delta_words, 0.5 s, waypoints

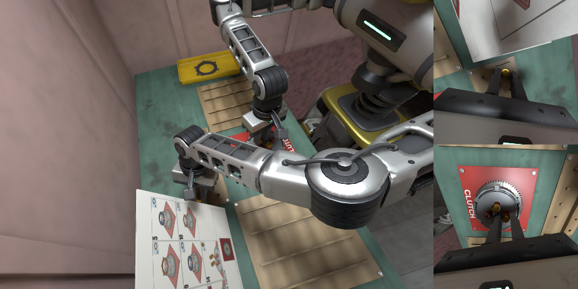R 87 506 342, 0 100 0, -87 0 -50, 19. L -105 560 189, -7 96 -26, -97 0 25, 21. Base. Camera 599, -8 84 54, 100 9 0

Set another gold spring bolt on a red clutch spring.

R down 2 ccw 35 close 1 L down 9 tipaway 0 close 21 B500500500
